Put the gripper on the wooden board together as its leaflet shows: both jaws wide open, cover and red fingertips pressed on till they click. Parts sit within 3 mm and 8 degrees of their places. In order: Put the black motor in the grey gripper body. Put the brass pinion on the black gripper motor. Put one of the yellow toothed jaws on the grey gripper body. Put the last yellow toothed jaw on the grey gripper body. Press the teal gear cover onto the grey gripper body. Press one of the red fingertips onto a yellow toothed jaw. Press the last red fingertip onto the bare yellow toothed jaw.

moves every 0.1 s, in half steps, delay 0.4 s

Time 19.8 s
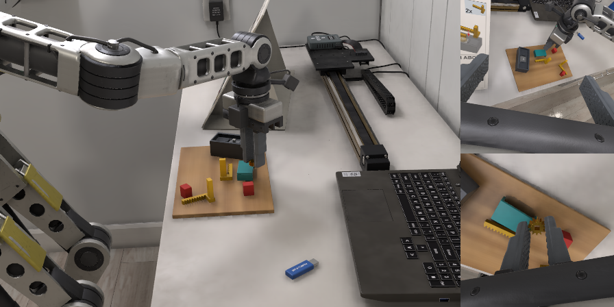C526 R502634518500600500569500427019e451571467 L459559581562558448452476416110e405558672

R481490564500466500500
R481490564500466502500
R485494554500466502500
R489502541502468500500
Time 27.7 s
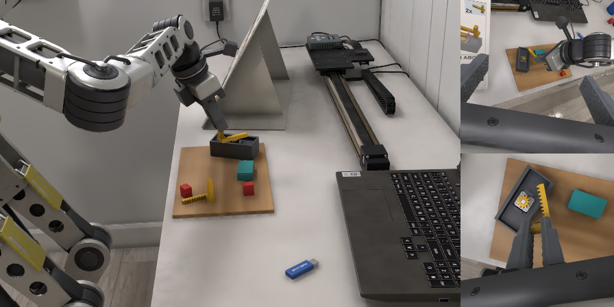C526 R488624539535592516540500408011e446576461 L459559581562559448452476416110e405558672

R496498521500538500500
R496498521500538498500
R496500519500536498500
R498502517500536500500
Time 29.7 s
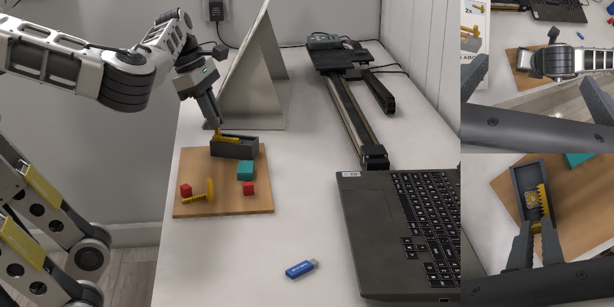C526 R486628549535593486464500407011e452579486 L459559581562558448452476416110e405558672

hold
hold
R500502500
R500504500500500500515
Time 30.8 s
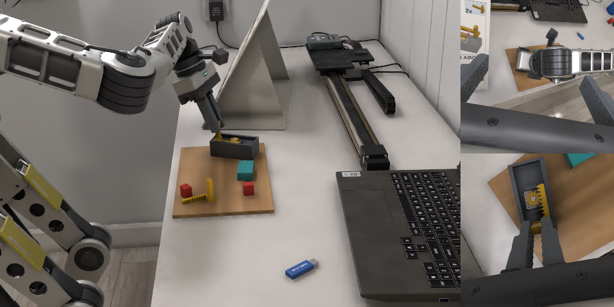C526 R486630549535593486464500407011e452580486 L459559581562558448452476416110e405558672

R493478504500500500507
R484458503
R485454497500496500500
R488464484500490500500
R498482462500480500500
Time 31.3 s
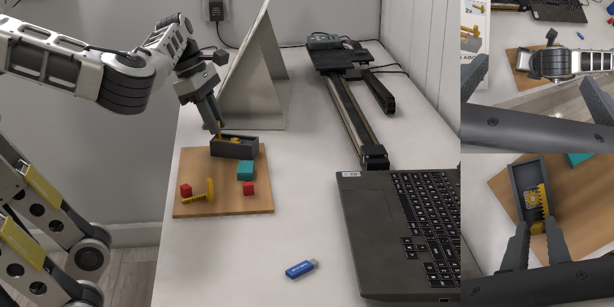C526 R486630549535593486464500407020e452580486 L459559581562558448452476416110e405558672

R508500443500470500500
R512510432500464502500
R513514428500464502500
R513514428500464500500
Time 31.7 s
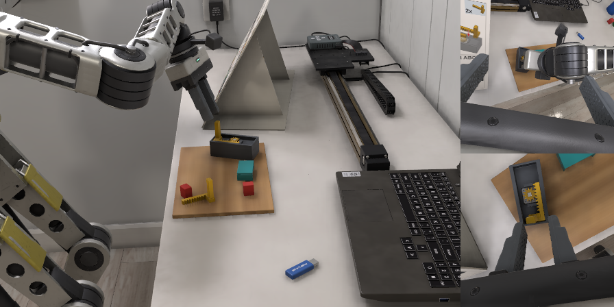C526 R483621547536593488469500405027e453577484 L459559581562558448452476416110e405558672

R513512428500464500500
R513512428500464500500
R512514426500464500500
R512514426500462500500
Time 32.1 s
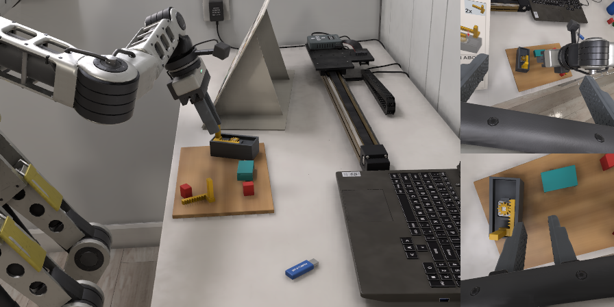C526 R486623533537593498495500400027e449576466 L459559581562558448452476416110e405558672

R511512430502464500500
R511510438502468500500
R509510449500472500500
R505512468500472500500
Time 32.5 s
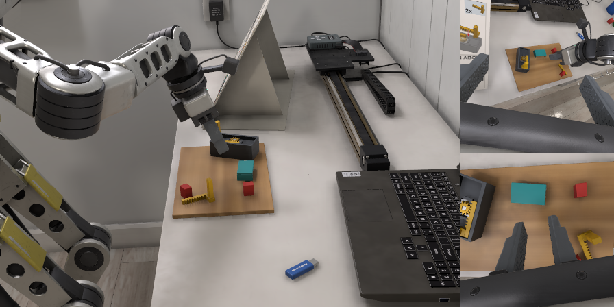C526 R488626517536593508522499402027e439573449 L459559581562558448452476416110e405558672

R503512487500472500500
R502508498500482500500
R502502500
hold
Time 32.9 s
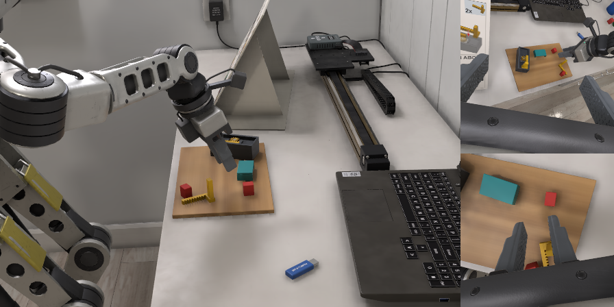C526 R490629504534593516544500410027e430570438 L459559581562558448452476416110e405558672

hold
R486494493498508500500
R470488486498514502500
R456490479498516502500
R452498478500514500500e470486476
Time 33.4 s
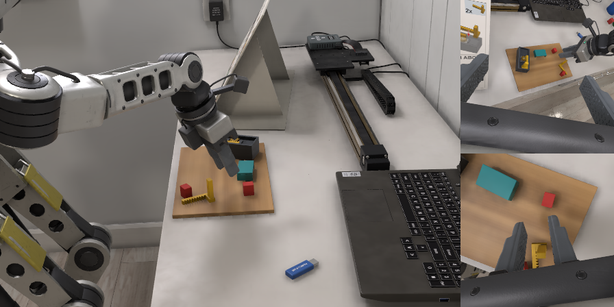C526 R491630503532593520553500415027e428570436 L459559581562558448452476416110e405558672

R464508483500512500500
R481512490500512502500
R493508495498508502500
R498502498498504500500
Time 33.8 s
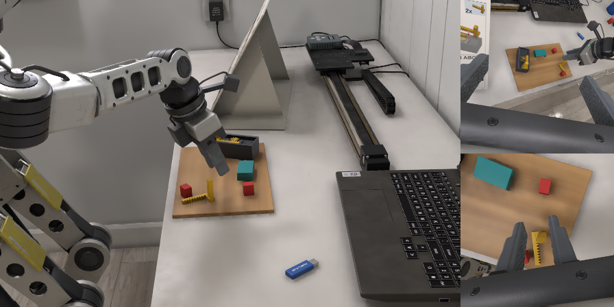C526 R485628501532593517546500411027e425569434 L459559581562558448452476416110e405558672

hold
hold
R507518503
R511532506
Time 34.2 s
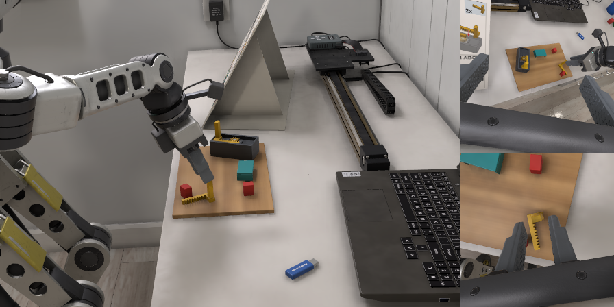C526 R480630498533593514539500408027e422568431 L459559581562558448452476416110e405558672

R511536506
R509528504
R504516501
hold
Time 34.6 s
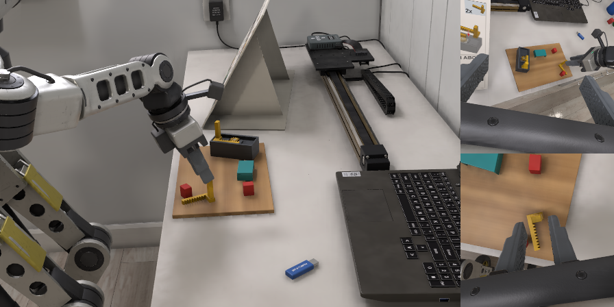C526 R480631499533593513539500408027e423568432 L459559581562558448452476416110e405558672

hold
R500498500500500500473
hold
hold
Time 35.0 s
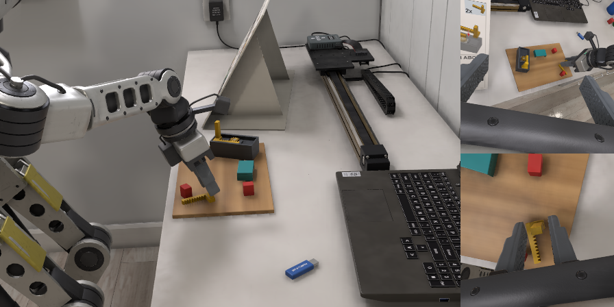C526 R482637499533593513539500408027e424571434 L459559581562558448452476416110e405558672

hold
hold
hold
R502476502
R504454509500502500500
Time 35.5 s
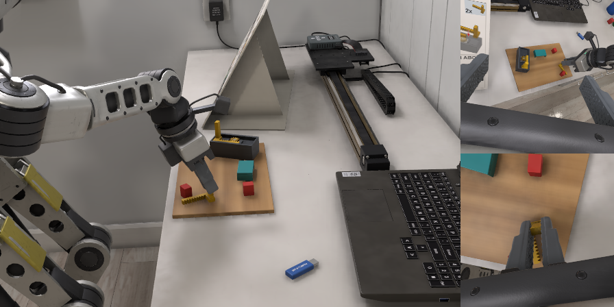C526 R482637499533593513539500408011e424571434 L459559581562558448452476416110e405558672

R516454533500514500500
R530468561500526500500
R540482579500534500500
R545486591500536500500e579514591
R545488594500538500500
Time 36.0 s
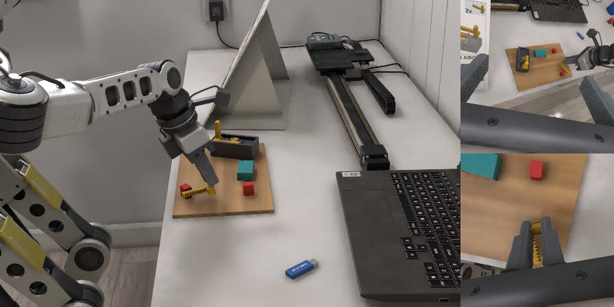C526 R483632500533593513538500408011e425570433 L459559581562558448452476416110e405558672

R543488595500538500500
R543490593500538500500
R542490587500536498500
R532494571500532498500
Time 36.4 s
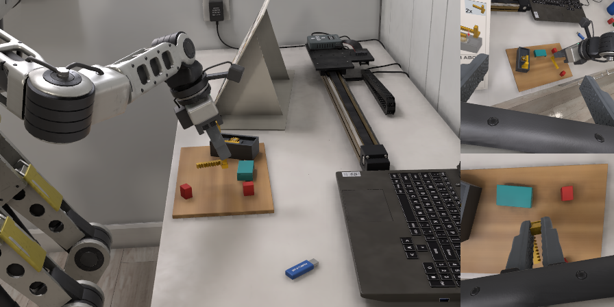C526 R491627516535593506516500401011e439573448 L459559581562559448452476416110e405558672

R523500550500528498500
R514510526500528500500
R504516509500528500500
R500514500500518500500
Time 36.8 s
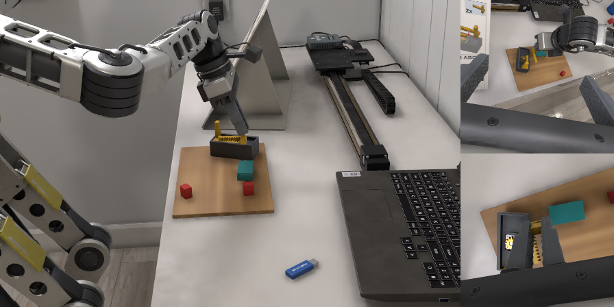C526 R500625536535594495488500401011e451574472 L459559581562559448452476416110e405558672

R500508500
hold
hold
hold
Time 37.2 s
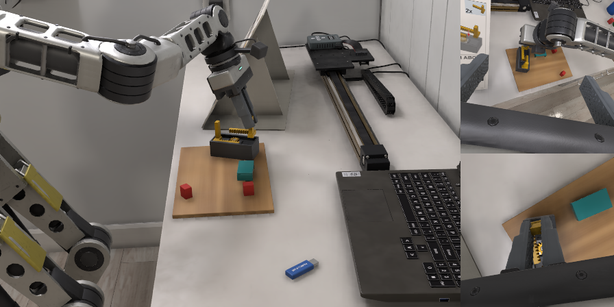C526 R503626543533593488467500406011e454575484 L459559581562558448452476416110e405558672

R500502498502502500500
R498504498
R498506500
R500508500
R500510500
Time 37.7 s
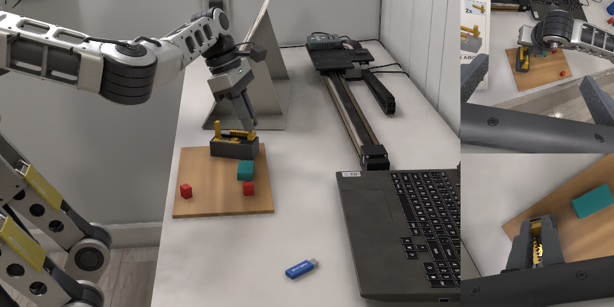C526 R503627543533593487464499407011e454576485 L459559581562558448452476416110e405558672

R500510500
hold
hold
hold
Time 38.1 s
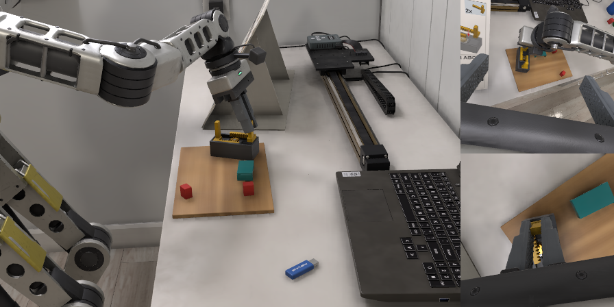C526 R503629543533593487463500407011e453577485 L459559581562558448452476416110e405558672

R500502500
R500504500498500500515
R500504500498500500509
hold
hold
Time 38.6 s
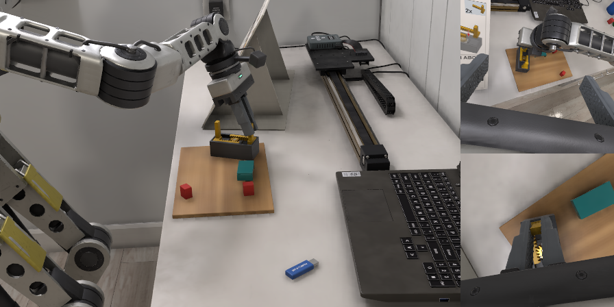C526 R503630543533594487463500407011e453577485 L459559581562558448452476416110e405558672

hold
hold
R493478504500500500540
R482458502500498498540
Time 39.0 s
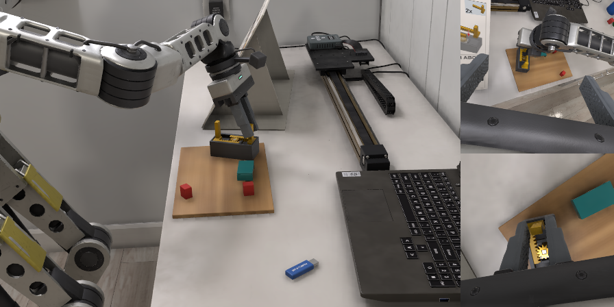C526 R503631543533593487463499407020e453577485 L459559581562558448452476416110e405558672

R474456485502492498538
R471472461500484498500
R469490435499474496500
R468508421499470494500
R476520427499472496500
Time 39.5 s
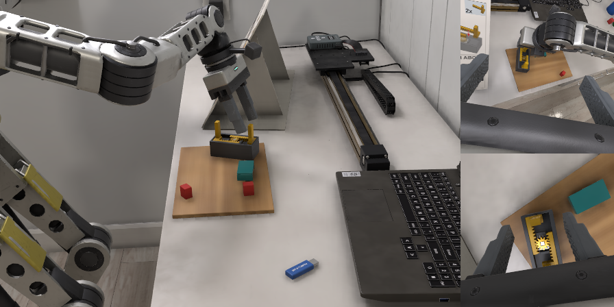C526 R500625543534593487465500406060e454576484 L459559581562558448452476416110e405558672

R486526446500478498500
R501536469
R513542487
R518542498498500500500
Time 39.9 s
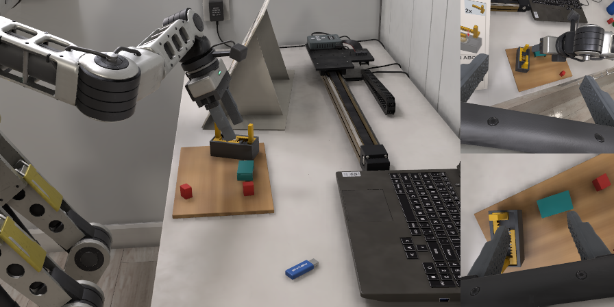C526 R494624529539592493483500402069e449575467 L459559581562558447451476416110e405558672

R515532501
R508518498
R502506500
hold
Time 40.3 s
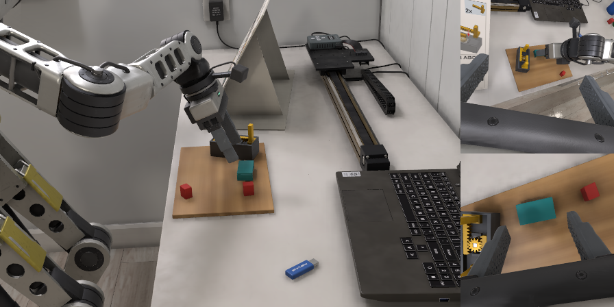C526 R495632523540592496490500401069e445577458 L459559581562558448452476416110e405558672

hold
R508516500
R515530501
R514534499
R512526499
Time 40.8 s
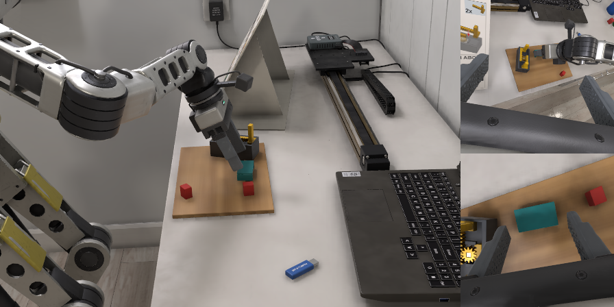C526 R496635523540591496490500400069e445579460 L459559581562558448452476416110e405558672

R506514499
R502504500
hold
R500500500500500500460
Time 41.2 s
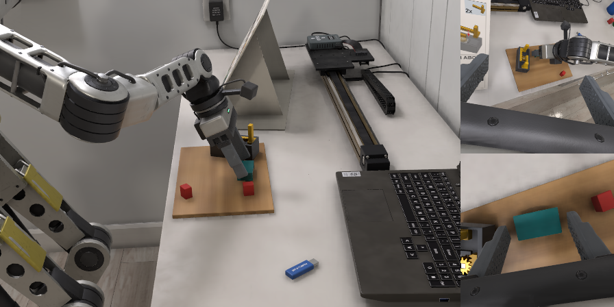C526 R498640523540592496490499400069e445581461 L459559581562558448452476416110e405558672

R500500500500500500460
R500500500500500500460
R500500500500500500490
R500500500500500500490
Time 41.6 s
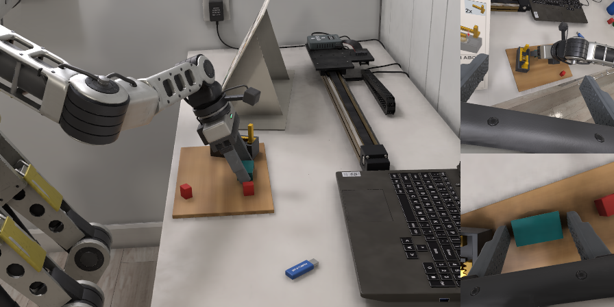C526 R499642523540591496490500400069e444581462 L459559581562558448452476416110e405558672

R500500500500500500490
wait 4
R500474500e505482495
R500446500
R500426502
R500422508500502500500
R494436536500512500500
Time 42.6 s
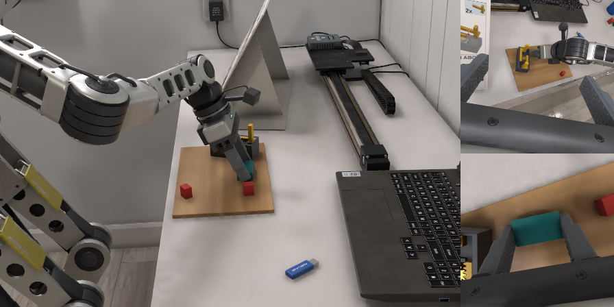C526 R499642523540591496490500400052e444581462 L459559581562558448452476416110e405558672

R486456567500522500500
R482474586500528500500
R482484588500530500500
R485500571500524500500
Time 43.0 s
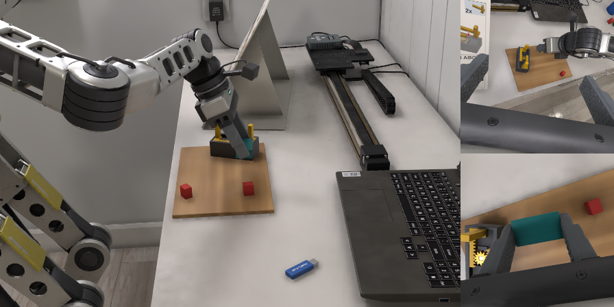C526 R499628523540591496490500401052e446575460 L459559581562558448452476416110e405558672

R490518547500516500500
R495536522500508500500
R497544507
R500542500
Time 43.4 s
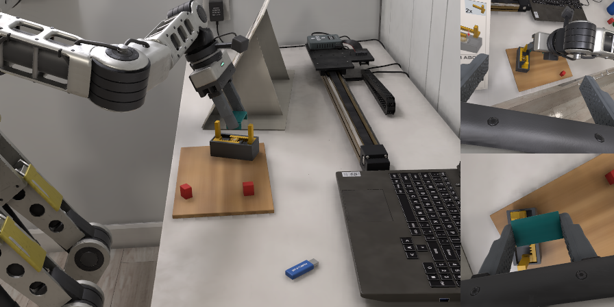C526 R496621540539592488471500404052e453574477 L459559581562559448452476416110e405558672

R500534500
R500520500
R500510500
hold
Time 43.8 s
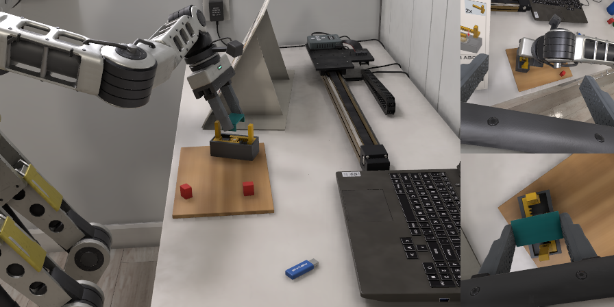C526 R494627546538591485463500407052e453578485 L459559581562558448452476416110e405558672

hold
hold
R500502500
R500506500
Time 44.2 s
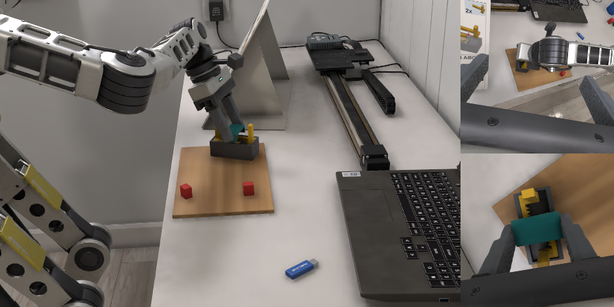C526 R495632546538591485464500407052e452580485 L459559581562558448452476416110e405558672

R500508498
R500506500
R500506500
R500506500
R500504500
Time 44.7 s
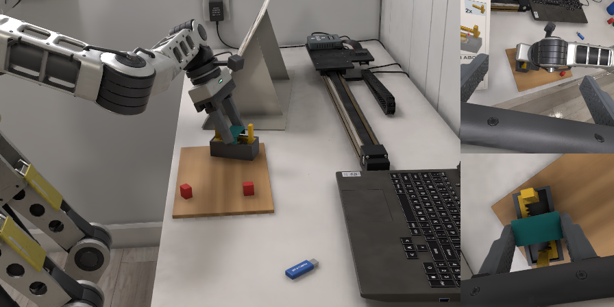C526 R495633546538591485464500407052e452580485 L459559581562558448452476416110e405558672

R500502500
hold
hold
R500506500
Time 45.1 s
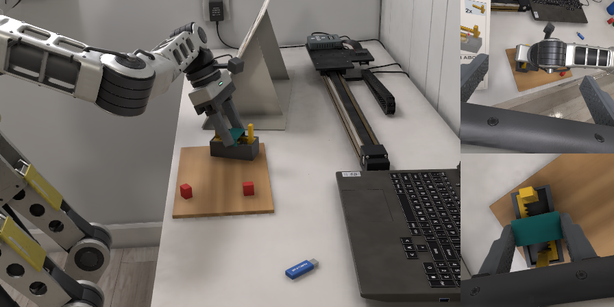C526 R495634546538591485464500407052e452581485 L459559581562558448452476416110e405558672

R500512500
R500514500
R500510500
R500510500
R500510500
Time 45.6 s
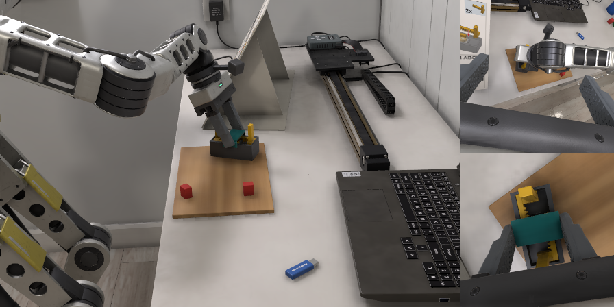C526 R494635546538591485464500407052e452581485 L459559581562558448452476416110e405558672

hold
hold
R500504500
R500498500
R500496500
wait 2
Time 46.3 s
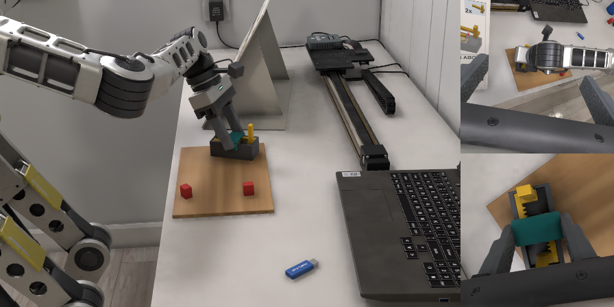C526 R494636546538591485464500407052e451582486 L459559581562558448452476416110e405558672

R500498500
R500500500500500500514
R500500500500500500510
hold
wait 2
